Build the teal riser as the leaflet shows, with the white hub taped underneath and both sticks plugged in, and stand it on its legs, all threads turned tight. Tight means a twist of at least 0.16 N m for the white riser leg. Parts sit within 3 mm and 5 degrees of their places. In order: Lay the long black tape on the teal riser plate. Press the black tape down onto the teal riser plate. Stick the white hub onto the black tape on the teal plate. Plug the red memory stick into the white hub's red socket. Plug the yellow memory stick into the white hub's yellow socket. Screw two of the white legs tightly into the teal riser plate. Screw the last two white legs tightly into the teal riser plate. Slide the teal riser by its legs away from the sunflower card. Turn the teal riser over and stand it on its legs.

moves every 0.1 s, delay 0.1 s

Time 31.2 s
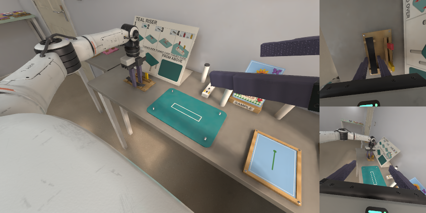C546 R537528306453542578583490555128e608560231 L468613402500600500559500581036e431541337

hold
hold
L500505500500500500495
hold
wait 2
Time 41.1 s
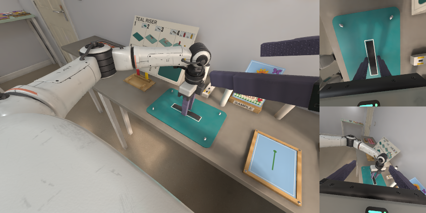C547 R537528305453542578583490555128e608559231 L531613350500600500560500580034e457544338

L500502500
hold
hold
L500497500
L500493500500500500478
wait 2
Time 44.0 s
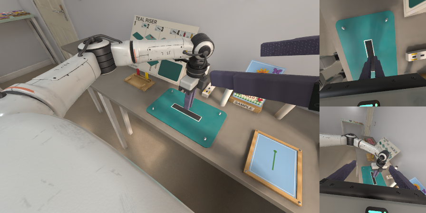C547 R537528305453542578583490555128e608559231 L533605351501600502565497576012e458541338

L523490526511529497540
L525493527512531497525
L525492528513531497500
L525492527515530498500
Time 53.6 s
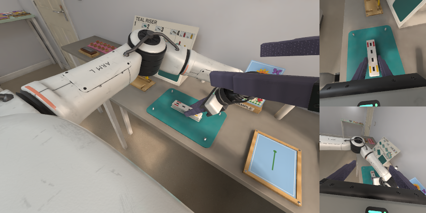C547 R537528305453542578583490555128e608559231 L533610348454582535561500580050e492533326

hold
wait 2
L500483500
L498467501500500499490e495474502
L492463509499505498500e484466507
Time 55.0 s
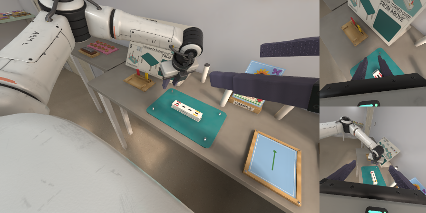C547 R537528305453542578583490555128e608560231 L507593377489588547596496529040e442518337

L466496539503524498500e440506489
L466496538503524498500e444508485
L467495538505524498500
L466495539507523499500
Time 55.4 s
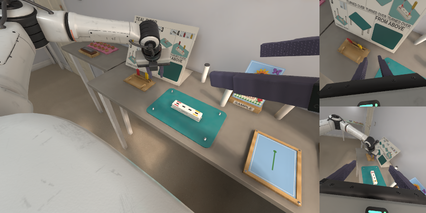C547 R537528305453542578583490555128e608560231 L492591394511585552599492492040e416523331

L466495539509523500500
L466495538510523500500
L466495537511522499500
L468497536511521500500
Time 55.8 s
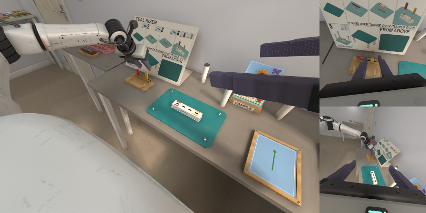C547 R537528305453542578583490555128e608560231 L477588411531577556591495458040e401529322

L472501532510519500500
L482512520507512500500
L493521508504505500500
L499516501
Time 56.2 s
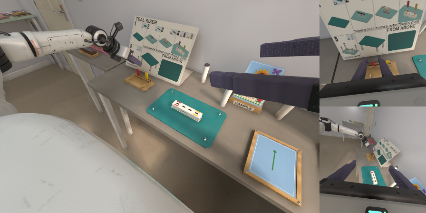C547 R537528305453542578583490555128e608560231 L469592420541571557581499442040e399532320

hold
hold
hold
hold
L501511503
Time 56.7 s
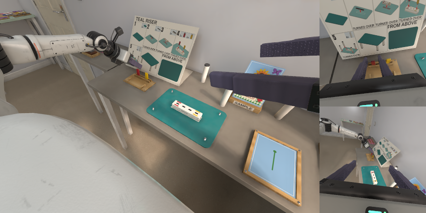C547 R537528305453542578583490555128e608560231 L468594420542570558581500442040e399532321

L501523505
L500527503
Re500501500 L500523501e506500505
L500513500
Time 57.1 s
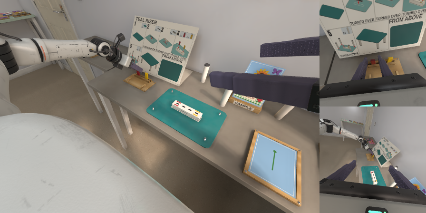C547 R537528305453542578583490555128e608560231 L469604421542571557581500442040e402533323

hold
hold
L499500500500501500460
L500500500
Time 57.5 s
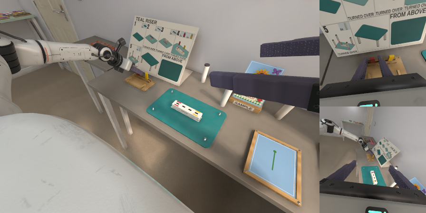C547 R537528305453542578583490555128e608560231 L469606422542570558581500442040e402533323

hold
hold
hold
hold
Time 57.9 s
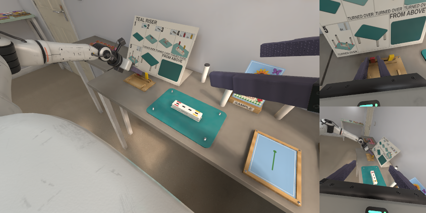C547 R537528305453542578583490555128e608560231 L469606422542570557581500441016e402533323

hold
hold
L500488500
L500475500
L500466500
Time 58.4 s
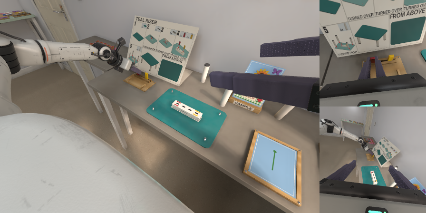C547 R537528305453542578583490555128e608560231 L469604422542570557581500441016e402533323

L500463500
L500468500
L500477500
L500488500
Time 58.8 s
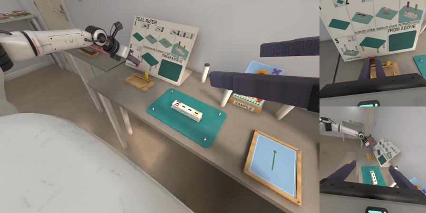C547 R537528305453542578583490555128e608560231 L469589422542570557581500441016e399531321

hold
hold
hold
L502500499
L507499496
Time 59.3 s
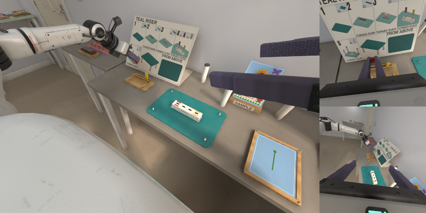C547 R537528305453542578583490555128e608560231 L469586422542570557581500441016e399531321

L516498491500502501500
L526497483500503501500
L537496475499504500500
L545495467499505499500e504502504
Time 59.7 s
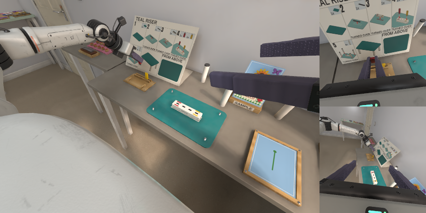C547 R537528305453542578583490555128e608560231 L475585417543571556579501439016e400530321

L550493459500505500500e504504504
L552491452500505500500e507503506
L553487445500504500500e510505509
L549485441499503500500e514507511
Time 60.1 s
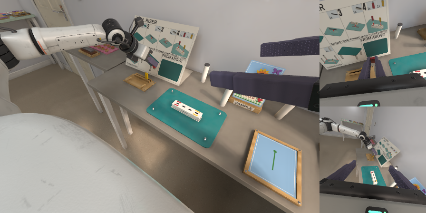C547 R537528305453542578583490555128e608559231 L497581400547571553575500433016e402531323

L542482442499501500500e518506513
L534478447500498499500e521506514
L525477454500496499500e524506514
Re500500500 L517479462499496500500e525506513
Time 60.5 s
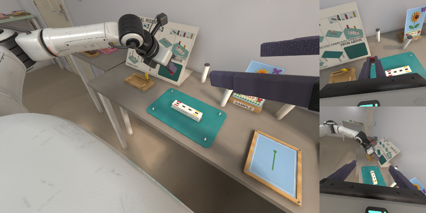C547 R537527305453542578583490555128e608559231 L517571372547570553575500434016e413534330

L512481471499496500500e524504511
L507484479500496500500e521504508
L504488485500497500500e516503506
L502493491e510500503
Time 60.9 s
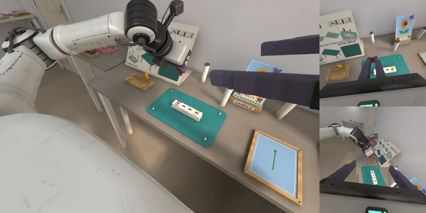C547 R537528305453542578583490555128e608559231 L522564360544570556579500438016e422536334

L500497496e505501501
L500499499500500500500e502500500
hold
hold
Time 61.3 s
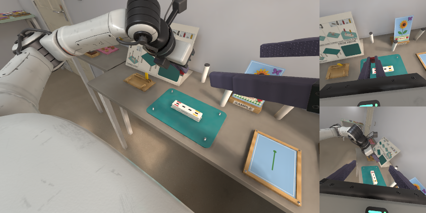C547 R537529306453542578583490555128e608561230 L522563358543571556579500439016e423538334

Re500502504 L500503500e502506501
L500515500
L500528500
L500539500
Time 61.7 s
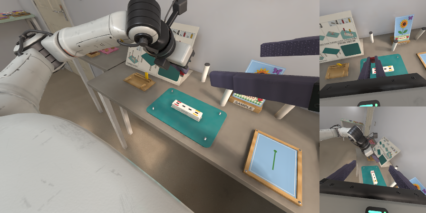C547 R537527305453542578583490555128e608559231 L522566358543571556579500439016e422540334

L500547500
L500549500
L500546500
L499538500
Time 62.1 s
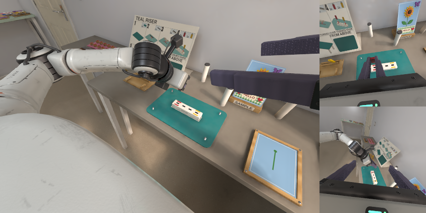C547 R537527305453542578583490555128e608559231 L522587358543571556579500439016e419548332

L499528500e499508497
L500515500e500503499
L500505500e501500500
L500501499
